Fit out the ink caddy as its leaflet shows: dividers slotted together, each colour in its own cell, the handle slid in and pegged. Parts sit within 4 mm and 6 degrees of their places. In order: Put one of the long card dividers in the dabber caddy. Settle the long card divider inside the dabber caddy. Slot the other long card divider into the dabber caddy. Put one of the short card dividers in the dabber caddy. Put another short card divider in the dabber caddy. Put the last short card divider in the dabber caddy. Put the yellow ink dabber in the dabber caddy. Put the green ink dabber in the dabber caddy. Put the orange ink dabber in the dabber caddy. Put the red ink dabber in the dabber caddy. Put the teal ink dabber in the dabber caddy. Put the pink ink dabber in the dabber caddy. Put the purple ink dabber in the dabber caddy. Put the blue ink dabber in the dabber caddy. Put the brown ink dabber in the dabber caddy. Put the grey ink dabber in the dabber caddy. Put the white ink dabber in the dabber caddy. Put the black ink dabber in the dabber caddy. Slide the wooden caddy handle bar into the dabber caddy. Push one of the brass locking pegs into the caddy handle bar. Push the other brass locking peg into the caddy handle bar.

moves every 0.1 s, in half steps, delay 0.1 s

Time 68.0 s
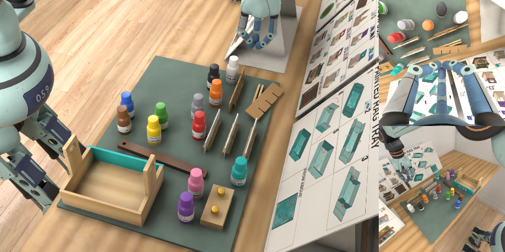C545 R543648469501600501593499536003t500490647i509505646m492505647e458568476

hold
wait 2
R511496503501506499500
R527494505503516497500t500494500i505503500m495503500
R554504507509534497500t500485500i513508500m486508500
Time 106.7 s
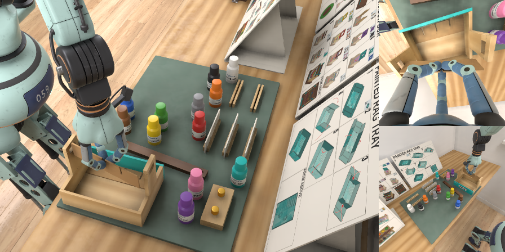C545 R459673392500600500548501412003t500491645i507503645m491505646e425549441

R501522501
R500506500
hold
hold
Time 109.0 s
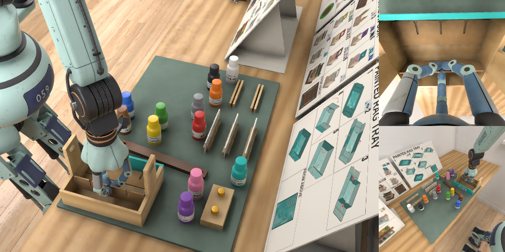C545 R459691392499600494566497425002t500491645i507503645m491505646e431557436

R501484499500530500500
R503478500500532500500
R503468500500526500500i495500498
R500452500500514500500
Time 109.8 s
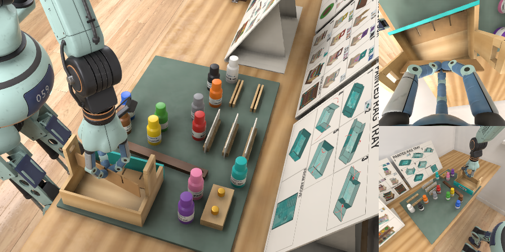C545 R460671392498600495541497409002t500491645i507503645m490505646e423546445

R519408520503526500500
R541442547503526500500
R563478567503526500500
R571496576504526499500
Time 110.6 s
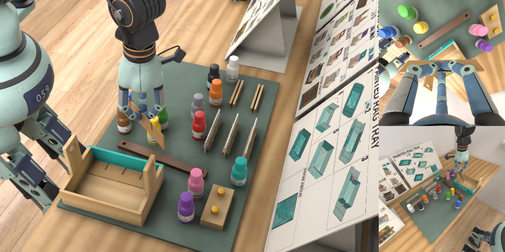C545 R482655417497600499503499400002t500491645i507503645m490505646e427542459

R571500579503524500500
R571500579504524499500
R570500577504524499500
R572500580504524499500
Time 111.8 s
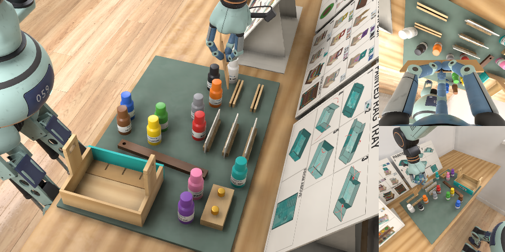C545 R529655469497600506450503414002t500491645i507503645m490505646e453561475

R552546558503528500500
R531576534504528502500
R511596509504526502500
R500602500503524500500
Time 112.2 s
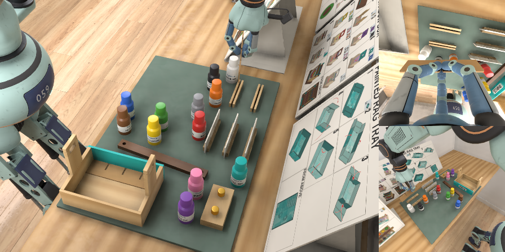C545 R538667479496600508433504426002t500491645i507503645m490505646e461572478

R499594499500520500500
R499570499500514500500
R499546499
R499522499
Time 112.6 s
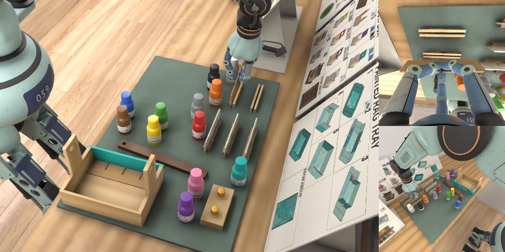C545 R538685479497600509424504435002t500491645i507503645m490505646e465580477

Ri495501498
hold
hold
Ri497498498m506497497
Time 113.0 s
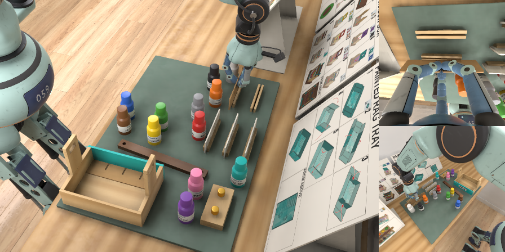C545 R538687479497600509424504435002t500491645i507504645m490505646e465580477

hold
hold
R500502500503500500500
R500506500504498502500
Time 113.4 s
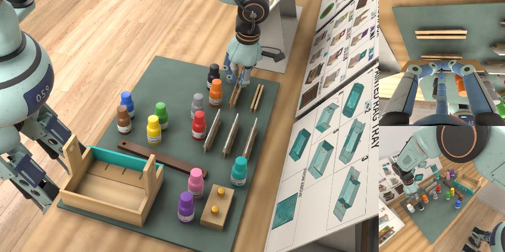C545 R538687479497600509424504435002t500491645i507503645m491505646e465580477

R500508500504498502500
R501506501503498500500
R501504501501498501500
R500504500
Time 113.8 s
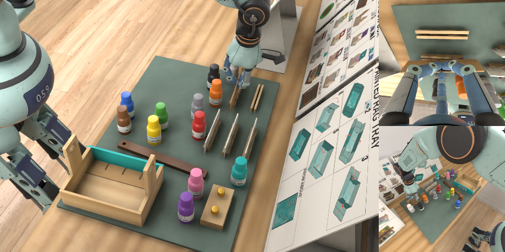C545 R538688479496599512425505434002t500491645i507503645m491505646e466582476

R500504500i496500498
R501502499
R503502500
R500504500
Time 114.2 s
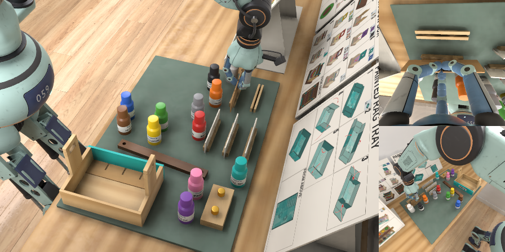C545 R538689479496599512425505434002t500491645i507503645m490505646e466583476

R499506501
R499506501497500500500
R500506503496500501500
R500508503494500503500
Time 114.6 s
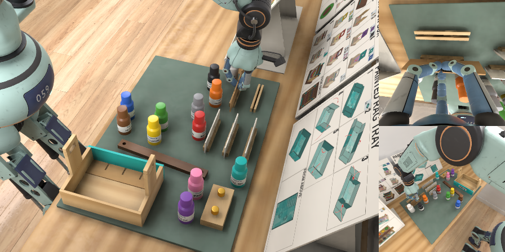C545 R538689479496599511425504434002t500492645i507503644m491505646e467583477

R500500500501500499500
hold
hold
hold
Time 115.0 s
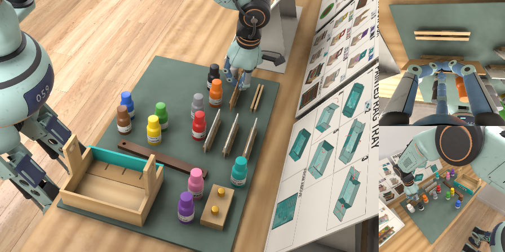C545 R538690479496599511425504434002t500492645i507503644m491506646e466583477

hold
hold
R500498500i496500499m505495497
R500496500499500501500
R500494503496502504500
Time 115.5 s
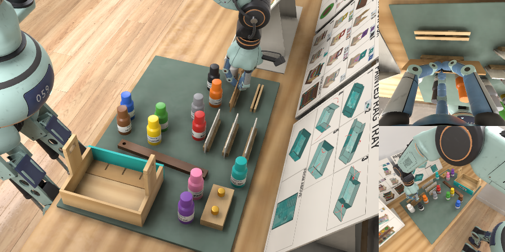C545 R538689479496599511425504434002t500492645i507504644m491505646e466582477

R501496504493504504500
R501496504493504504500
R500498506493502504500
hold
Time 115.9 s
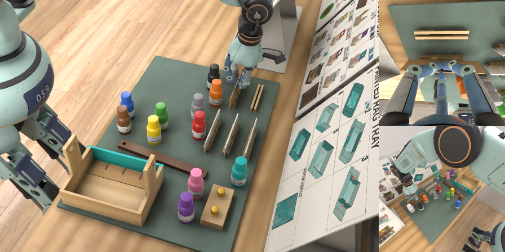C545 R538688480493600506423499436002t500492645i507503645m490505646e467583479

hold
hold
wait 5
R500502500
hold
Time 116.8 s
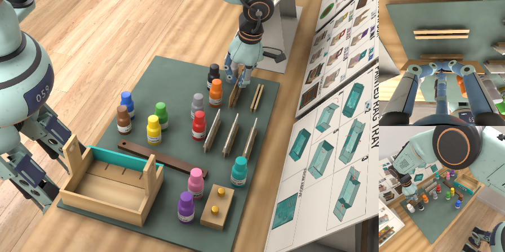C545 R538688480493600505424498436002t500492645i507503645m490505646e467584479

R501502499
R501502499
R500504500
R500504500
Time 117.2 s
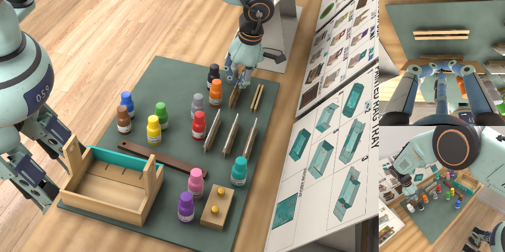C545 R538689480493600505424498436002t500492645i507503645m490505646e467584479

R500504500
R500506500
R500508500503498500500
R500500500500500500500
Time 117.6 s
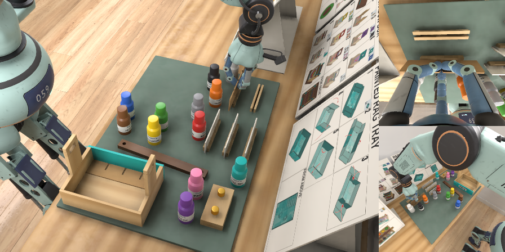C545 R538690480493600506424498435002t500492645i507503645m490505646e468585479

R500498500500500500500
hold
hold
Ri497499498m506497497
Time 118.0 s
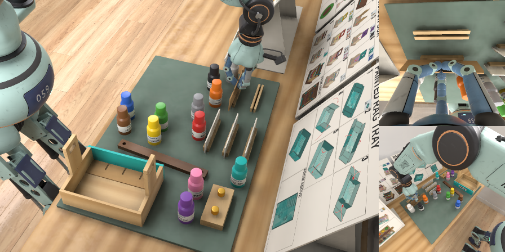C545 R538689480493600506424498435002t500492645i507503645m490505646e467584479

hold
hold
R500500503497500500500
R501498504496500501500
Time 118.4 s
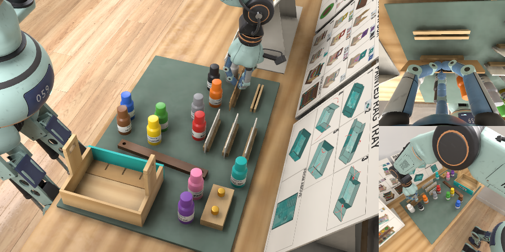C545 R538690480493600505424498435002t500492645i507503644m490505646e467584479

R503496503493498504500
R503496503490498504500
R501498504491500503500
R498498504494500503500
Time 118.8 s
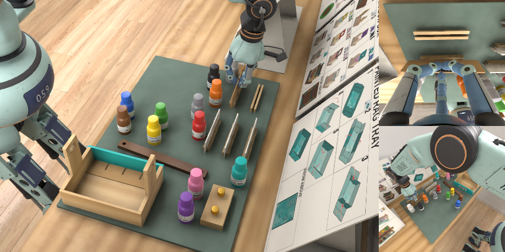C545 R539689481490600499424492435002t500492645i507503644m490505646e468586481

hold
R499500501
R497502500
hold
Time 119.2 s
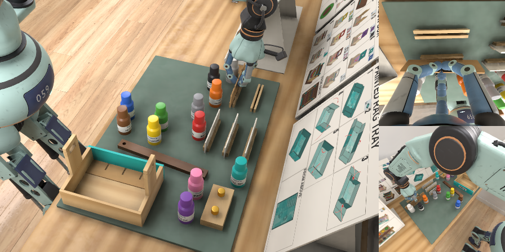C545 R538689481490599498425491435002t500492645i507503644m490505646e468586482

R499502501
R500502500
R500504500
R501506499
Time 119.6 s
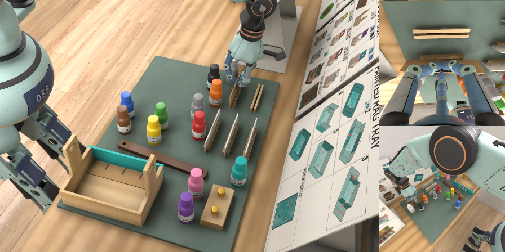C545 R538689481490599498425491435002t500492645i507503644m490505646e468586482

R501506499
R501508499
R500508500501498499500
R500508500504498499500
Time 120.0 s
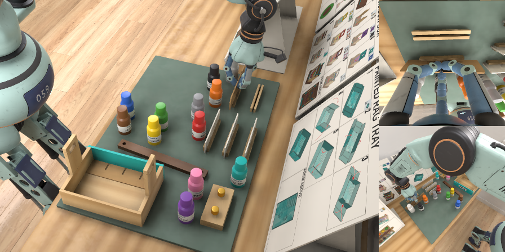C545 R538691481490599498425491434002t500492645i507503644m490505646e469587482

R500506497506500497500
R499508496507502496500i496500499m505495497
R499508496510500496500
R499506496509500497500
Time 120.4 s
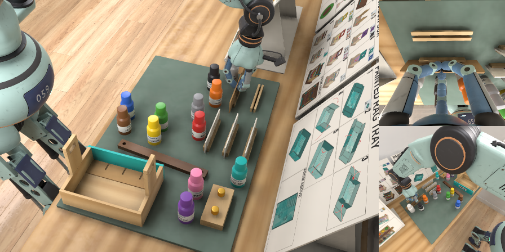C545 R538693480492600504425497434002t500492645i507503645m490505646e468587480

R500504497504500499500
hold
hold
hold
hold
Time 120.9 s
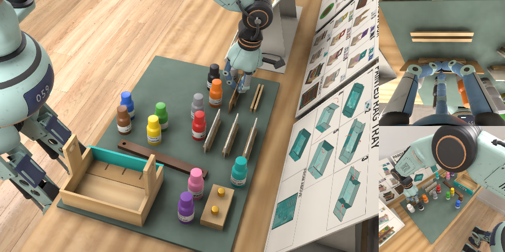C545 R538693480493600506425498434002t500492645i507503645m490505646e468586479

Rt500501499i498500499m503498498
Rt500501500i499500500m501500500
Rt500498500i502501500m498501500
Rt500496500i504502500m496502500
Rt500496500
Rt500497500i503502500
